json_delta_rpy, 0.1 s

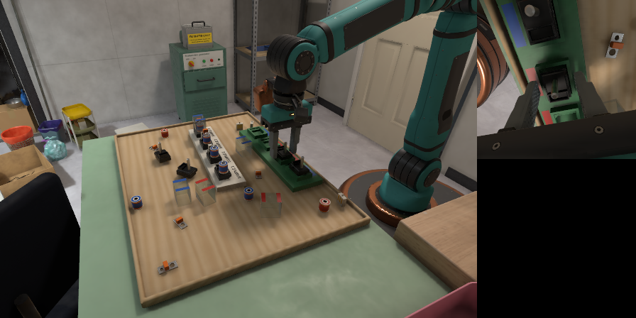R 635 220 886, 0 0 -100, 96 29 0, 45. Camera 816 833 1263, -9 -84 -54, -99 11 0

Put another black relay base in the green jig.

{"arm": {"position": {"x": 0.1, "y": -0.1, "z": 10.2}}}
